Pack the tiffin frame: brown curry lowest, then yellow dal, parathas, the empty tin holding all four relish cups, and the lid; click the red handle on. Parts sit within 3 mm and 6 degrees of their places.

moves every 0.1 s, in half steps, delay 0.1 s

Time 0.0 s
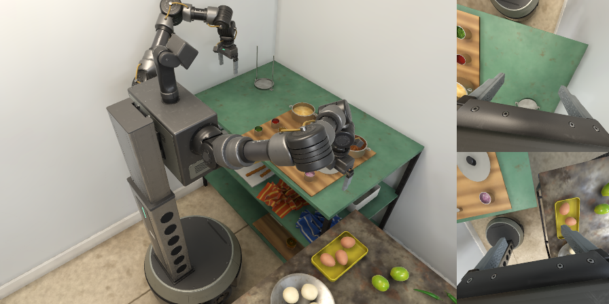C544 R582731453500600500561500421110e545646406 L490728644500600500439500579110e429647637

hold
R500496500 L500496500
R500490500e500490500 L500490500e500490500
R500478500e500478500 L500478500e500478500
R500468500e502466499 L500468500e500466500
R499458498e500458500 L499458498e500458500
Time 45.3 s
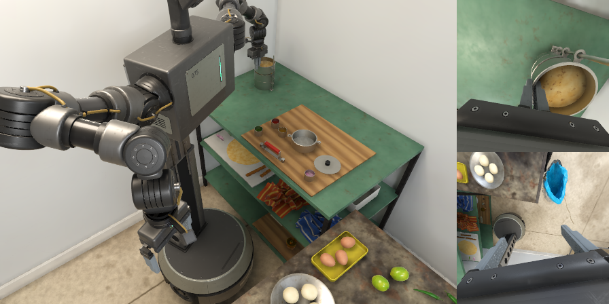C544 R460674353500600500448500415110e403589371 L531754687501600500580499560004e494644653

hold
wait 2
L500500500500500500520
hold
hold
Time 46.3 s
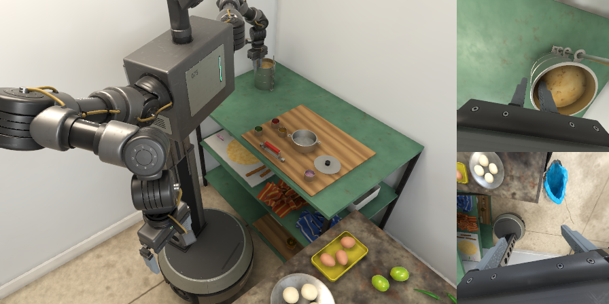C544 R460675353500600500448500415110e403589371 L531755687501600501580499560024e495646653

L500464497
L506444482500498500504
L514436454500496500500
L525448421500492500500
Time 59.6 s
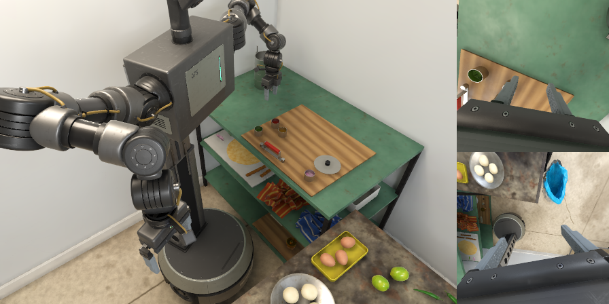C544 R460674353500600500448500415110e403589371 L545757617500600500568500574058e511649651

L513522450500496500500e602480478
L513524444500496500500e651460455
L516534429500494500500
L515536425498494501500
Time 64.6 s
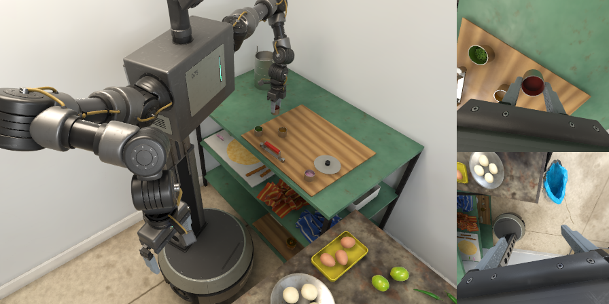C544 R460675353500600500448500415110e403589371 L549763606500600500558500582043e544644640

L500430602500484500500
L499432601500484500500
L498430602502484499500
L499430603502484499500e418448512
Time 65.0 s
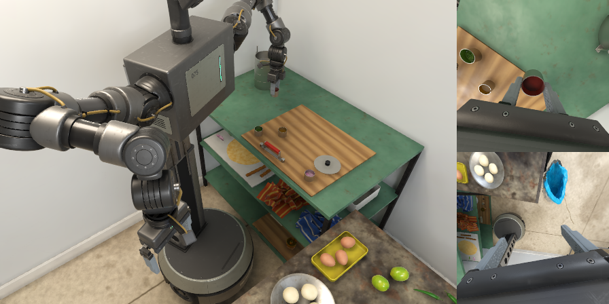C544 R460675353500600500448500415110e403589371 L550750626500600500549500587043e525630648

L497430605500484500500
L499430603500484500500
L498432602500486500500
L500432602500486500500
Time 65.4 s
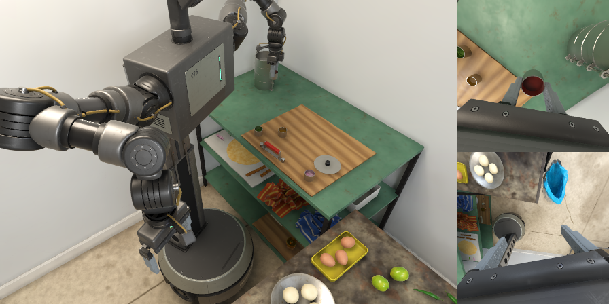C544 R460674353500600500448500415110e403589371 L550736646500600500539500592043e511620650

L499432603500484500500
L499436606501484502500
L497444610503484500500
L499464616502484499500
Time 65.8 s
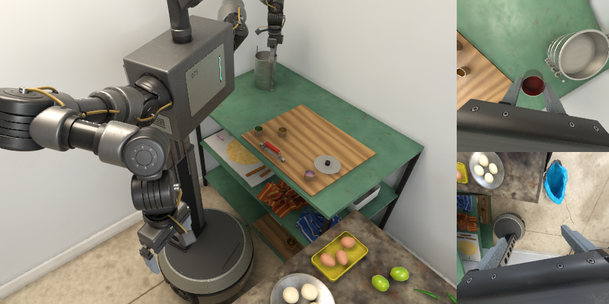C544 R460675353500600500448500415110e403589371 L550723666500600500530500595043e506613648

L499486619500484500500
L500512608500486500500
L500528592501486502500
L499538561503490500500
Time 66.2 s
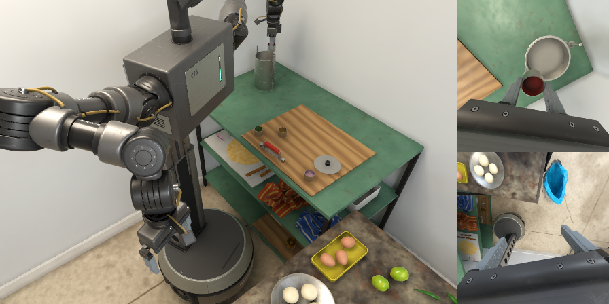C544 R460674353500600500448500415110e402589371 L550721688500600499520501598043e511616649

L500536534
L499524511
hold
hold
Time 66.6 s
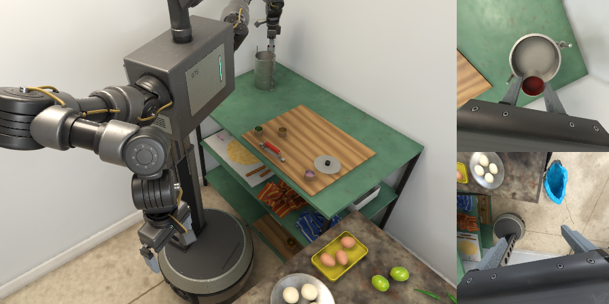C544 R460674353500600500448500415110e403589371 L550727695500600500516500599043e517624649

hold
hold
L503516500
L504530499
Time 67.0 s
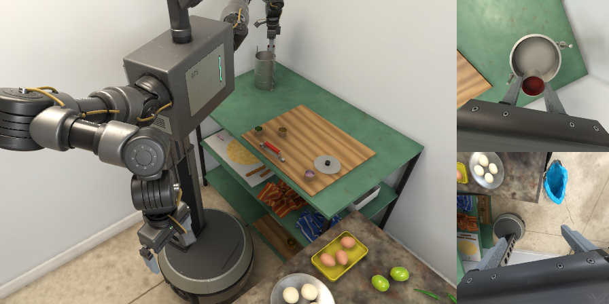C544 R460675353500600500448500415110e403589371 L550727694500600500516500599043e517624649

L503536497
L502530499501498502500
L500530500
L500534500
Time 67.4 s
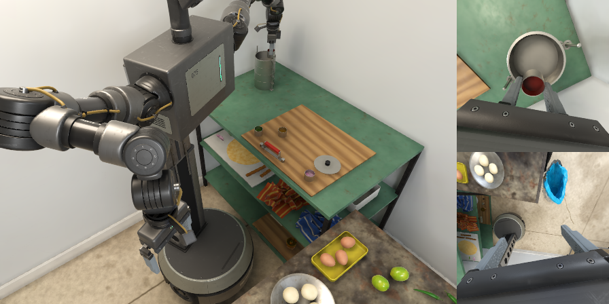C544 R460674353500600500448500415110e403589371 L551734694500600500516500599043e518628650

L500540500
L500544500
L500538500
L500528500
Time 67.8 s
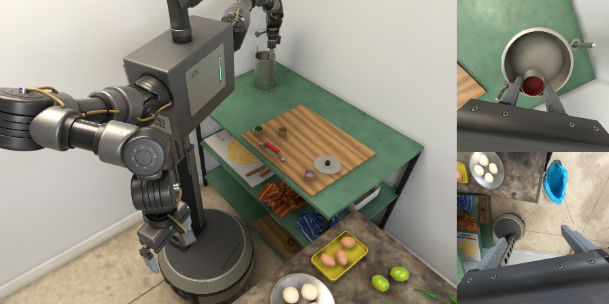C544 R460674353500600500448500415110e403589371 L551742694500600500516500599043e521633650

L500514500
hold
hold
hold
